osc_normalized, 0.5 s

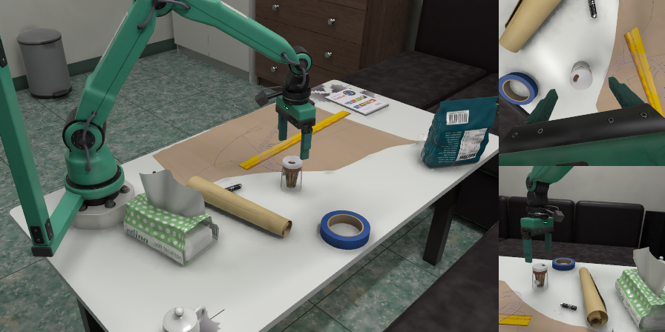R 474 110 630, 0 0 -100, -48 88 0, 96. Camera 406 -965 1230, -3 85 -53, 100 4 0

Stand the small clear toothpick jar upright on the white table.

[-0.004, -0.007, -0.057, 0.000, 0.000, 0.015, -0.75]
